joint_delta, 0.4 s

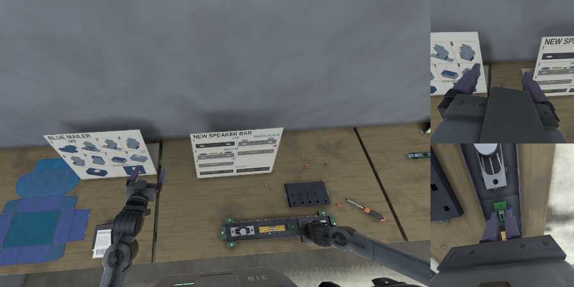R joints -32 72 -42 108 -16 -32 -5, 85 -411 42, 0 0 -100, -100 0 0, 17. L joints -45 12 0 138 0 -30 0, 370 253 312, 89 -6 -46, -15 -98 -15, 94. Torso joints 637. Base. Head -4 68. Camera 217 -4 945, 37 -3 -93, -7 -100 0

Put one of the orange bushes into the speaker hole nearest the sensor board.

R477596515531502551557511 B500500500
